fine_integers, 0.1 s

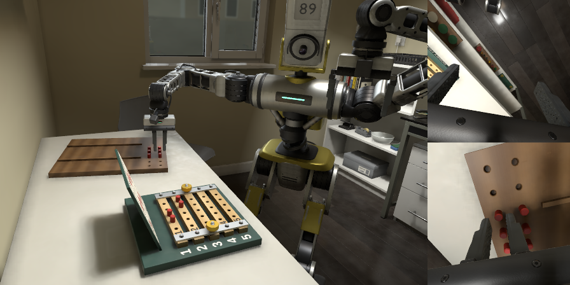R 241 -442 59, 0 -1 -100, 60 -80 0, 22. L 317 192 321, 0 0 -100, 0 100 0, 110. Base. Camera 1116 202 486, -84 -41 -35, -45 89 4
24057,-44201,5940,29725,10003,-8,2241,31665,19160,32135,-16,31414,-22,11000,0,0,0

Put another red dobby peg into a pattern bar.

24044,-44211,3779,29717,10003,-8,2241,31677,19148,32142,-16,31414,-19,11000,1,-1,-2
